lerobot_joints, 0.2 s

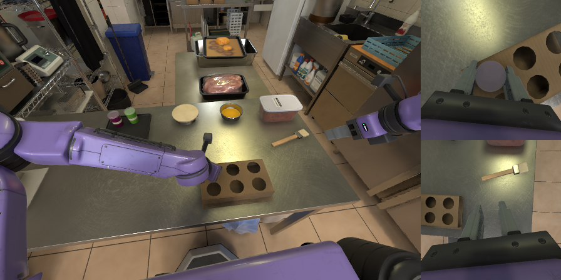R joints 110 114 102 133 66 106 -23, 367 -420 233, 49 9 -86, 17 -98 0, 30. L joints 112 18 67 123 48 63 62, 407 -67 64, 42 -33 -85, -62 -79 0, 49. Torso joints 745. Base. Head -10 51. Camera 125 -13 576, 62 -10 -77, -17 -99 0
{"right_j1.pos": 109.6, "right_j2.pos": 114.4, "right_j3.pos": 101.9, "right_j4.pos": 133.5, "right_j5.pos": 66.2, "right_j6.pos": 105.7, "right_j7.pos": -22.8, "right_grip.pos": 32, "left_j1.pos": 111.8, "left_j2.pos": 17.9, "left_j3.pos": 66.7, "left_j4.pos": 123.0, "left_j5.pos": 47.7, "left_j6.pos": 63.3, "left_j7.pos": 61.6, "left_grip.pos": 52, "t1.pos": 744.9, "forward.pos": 0.0, "left.pos": 0.0, "turn_left.pos": 0.0, "pan.pos": -9.6, "tilt.pos": 50.8}

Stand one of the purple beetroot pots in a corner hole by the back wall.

{"right_j1.pos": 109.6, "right_j2.pos": 114.4, "right_j3.pos": 101.9, "right_j4.pos": 133.5, "right_j5.pos": 66.2, "right_j6.pos": 105.8, "right_j7.pos": -22.8, "right_grip.pos": 32, "left_j1.pos": 111.7, "left_j2.pos": 17.8, "left_j3.pos": 66.7, "left_j4.pos": 123.0, "left_j5.pos": 47.8, "left_j6.pos": 63.3, "left_j7.pos": 61.6, "left_grip.pos": 68, "t1.pos": 744.9, "forward.pos": 0.0, "left.pos": 0.0, "turn_left.pos": 0.0, "pan.pos": -9.5, "tilt.pos": 50.8}
